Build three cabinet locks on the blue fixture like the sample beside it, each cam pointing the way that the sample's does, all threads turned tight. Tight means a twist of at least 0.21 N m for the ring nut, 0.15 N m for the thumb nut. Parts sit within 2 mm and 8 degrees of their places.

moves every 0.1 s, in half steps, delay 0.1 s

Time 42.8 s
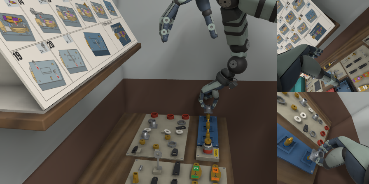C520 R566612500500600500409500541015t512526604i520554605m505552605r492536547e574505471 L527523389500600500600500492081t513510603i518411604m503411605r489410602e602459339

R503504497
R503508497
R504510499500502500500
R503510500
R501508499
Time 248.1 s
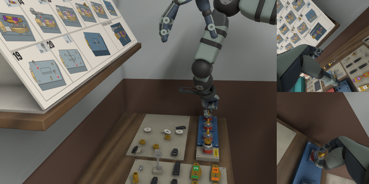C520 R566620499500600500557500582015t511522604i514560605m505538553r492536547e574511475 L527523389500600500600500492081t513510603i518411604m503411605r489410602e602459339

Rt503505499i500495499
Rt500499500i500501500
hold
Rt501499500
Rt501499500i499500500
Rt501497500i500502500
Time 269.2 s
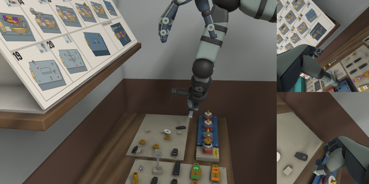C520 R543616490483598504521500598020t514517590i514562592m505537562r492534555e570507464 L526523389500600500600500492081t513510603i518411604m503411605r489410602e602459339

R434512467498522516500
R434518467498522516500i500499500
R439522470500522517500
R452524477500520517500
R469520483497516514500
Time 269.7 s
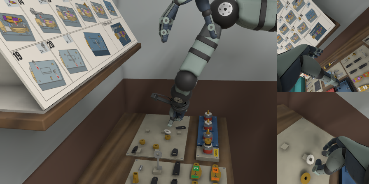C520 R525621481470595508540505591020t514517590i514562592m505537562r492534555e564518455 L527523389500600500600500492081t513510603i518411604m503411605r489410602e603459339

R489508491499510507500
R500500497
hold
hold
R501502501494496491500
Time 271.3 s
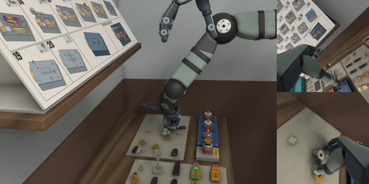C520 R522628480480598501544508589017t514519590i514560592m505537562r492534555e563529452 L527523389500600500600500492081t513510603i518411604m503411605r489410602e603459339

Rt500502500i500495500
Rt500498500i500499500
Rt499501499i500497499m500500499r500500499
Rt500502498i501497498m500500497r500500497
R503498497t500504499i501495498
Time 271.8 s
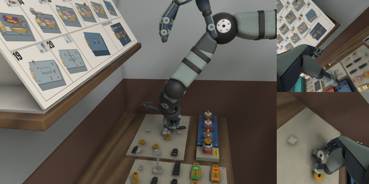C520 R522628480480598501544508589014t514520591i514556592m505537562r492534555e563529452 L527523389500600500600500492081t513510603i518411604m503411605r489410602e603459339

R503488497m500500497
R503474497499498499500m500500497r500500498
R514454492497500491500r500500498
R530442482496500484500m500500497r500500498
R553446468496500482500
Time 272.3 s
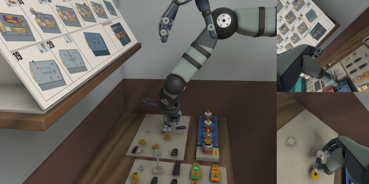C520 R523623479483599500544508589013t514521591i515555592m505537557r492534551e563524452 L527523389500600500600500492081t513510603i518411604m503411605r489410602e603459339

R572456457494502480500m500500498r500501498
R581468451494502480500
R584478451494500480500
R584490451494500480500
R580498455496502482500
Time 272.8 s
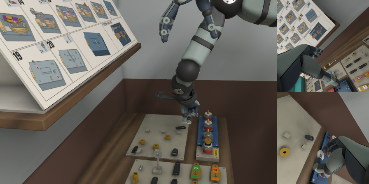C520 R543613469501600495546504589013t514521591i515555592m505537555r492535549e566510453 L527523389500600500600500492081t513510603i518411604m503411605r489410602e603459339

R560508466497502483500
R537516478496500484500
R518512487
R507504496499500496500
hold
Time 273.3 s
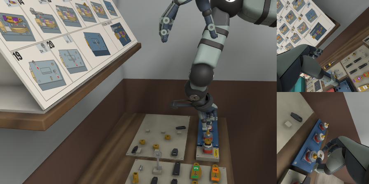C520 R557615461515599492547500588013t514521591i515555592m505537555r492535549e566510453 L527523389500600500600500492081t513510603i518411604m503411605r489410602e603459339

hold
R501498499501502501500
R501500499503508506500
R503502500504512507500
R503504503504510504500
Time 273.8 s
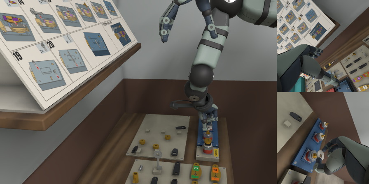C520 R557615461514599492549500587013t514521591i515555592m505537555r492535549e566511453 L527523389500600500600500492081t513510603i518411604m503411605r489410602e603459339

R501508501501504501500
R501508499
R503508497
R503508497
R501508499
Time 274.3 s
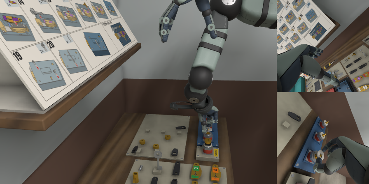C520 R557618461512599493553500585013t514521591i515555592m505537555r492535549e565513453 L527523389500600500600500492081t513510603i518411604m503411605r489410602e603459339

R501508499
R503510500
R503510500
R501508499
Ri500497499m500501500r500501500
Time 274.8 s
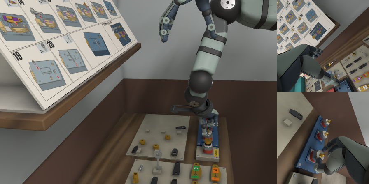C520 R557620461512599493553500585013t514521591i515555592m505537555r492535549e565515453 L527523389500600500600500492081t513510603i518411604m503411605r489410602e603459339

R503498500t501503498
hold
Ri501496499
hold
hold
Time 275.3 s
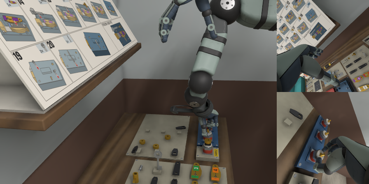C520 R557621461512599493553500585013t514521591i514556592m505538555r492536549e565515453 L527523389500600500600500492081t513510603i518411604m503411605r489410602e603459339

hold
Rt500502499i500498499
Rt500501500i500499500
Rt500499500i500501500
hold
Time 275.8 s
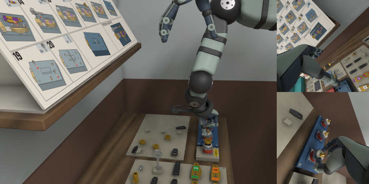C520 R557620461512599493553500585013t514521591i515556592m505538555r492536549e565515453 L527523389500600500600500492081t513510603i518411604m503411605r489410602e603459339

Rt500498500i500502500
Rt500498500i500502500
Rt499495500i499505500
Rt499497500i499505500m500499503r500499503
Rm500500505r500499504
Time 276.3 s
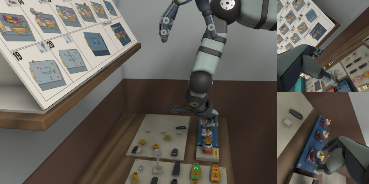C520 R557621461511599493553500585017t514518591i515558592m505538555r492536549e565515453 L527523389500600500600500492081t513510603i518411604m503411605r489410602e603459339

Rm500499506r500499504
R501492499t500504500i500497500m500500505r500499504
R500476497t500503499i500498499
R492468491499488501500t500501500i500499500
R472476480497458506500t500501500i500499500r500500501
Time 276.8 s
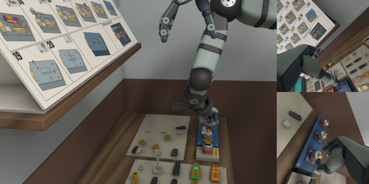C520 R556618461511599493552500585017t514519591i514560591m505537562r492534555e565513453 L527523389500600500600500492081t513510603i518411604m503411605r489410602e603459339

R455488469496430510500t500501499i500497499r500500499
R448496464496418510500t500499500i500499500r500500501
R447502463496416510500t500497500i500503500
R445504464496416510500r500500501
R447506466499416510500
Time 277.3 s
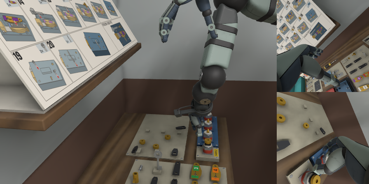C520 R543616452508600495486506599019t513518591i514560591m505537562r492534556e565507443 L527523389500600500600500492081t513510603i518411604m503411605r489410602e603459339

R449510466499418510500
R449514466500416508500t500503500i500497500
R451516467500416508500t500502499i500498499r500500499
R456520470500418506500t500501500i500499500
R466520480500416506500t500501500
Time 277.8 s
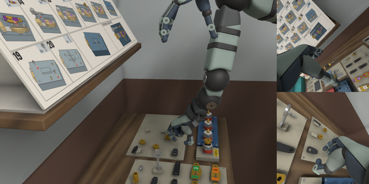C520 R529620443503600499420503559018t514518590i514560591m505537562r492534555e566506439 L527523389500600500600500492081t513510603i518411604m503411605r489410602e603459339

R479516487501430507500t500501500i500498500m500500499
R492508494501462504500t500499500i500499500m499500500r500500501
Rt501500500
Rt500503499i500498499m500500499r500500499
R503498500500500500500t500502500i500499500m500500501r499500500
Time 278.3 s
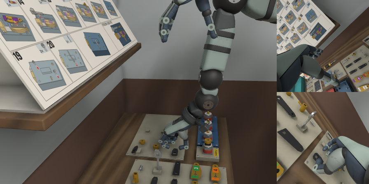C520 R524623441500600500403500523017t514519591i514559591m505537562r492534556e565507444 L527523389500600500600500492081t513510603i518411604m503411605r489410602e603459339

Ri500498500m501500500r500500499
Ri500500501m500500501r500500501
R501498499
hold
R503510500
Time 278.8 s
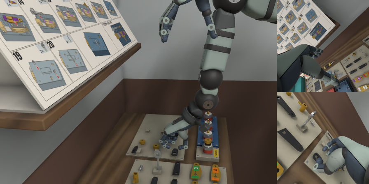C520 R524623441500600500403500523015t514521590i514558592m505537562r492534556e565507444 L527523389500600500600500492081t513510603i518411604m503411605r489410602e603459339

R504522501
R504524501500502500500
R501516501
R503508500
hold
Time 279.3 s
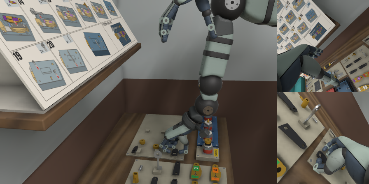C520 R525627441500600500403500524015t514521590i514558592m505537562r492534556e564512444 L527523389500600500600500492081t513510603i518411604m503411605r489410602e603459339

hold
Rt501503500i500497500
R501500499t501505500i501495500
Ri501495500
Ri500495500
Rt500502500i500495500
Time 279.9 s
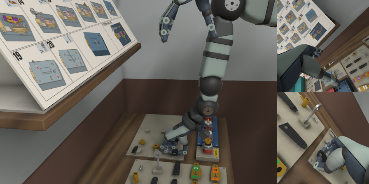C520 R525628441500600500403500524008t515525591i515554592m505537562r492534556e564512444 L527523389500600500600500492081t513510603i518411604m503411605r489410602e603459339

Rt500499499i500498499r500500499
Rt500501498i501496497m500500497r500500497
Rt500502498
R501494499t501505499i501496499
R503484500t500504499m500500497r500500498
R508474506r500500498
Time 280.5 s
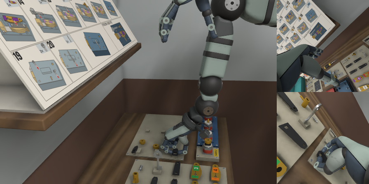C520 R525627441500600500403500524008t515524590i515552591m505537560r492534553e564512444 L527523389500600500600500492081t513510603i518411604m503411605r489410602e603459339

R525466523i500496498m500500497r500500498
R541464541
R556468557m500500497r500500498
R566474567
R569480570
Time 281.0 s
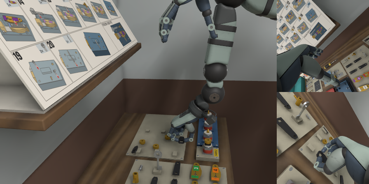C520 R533619450500600500403500524008t514524591i515552592m505537556r492534551e568503451 L527523389500600500600500492081t513510603i518411604m503411605r489410602e603459339

R569484570m500501499r500501499
R570486571
R570488571
R569492570500498500500
R560496561
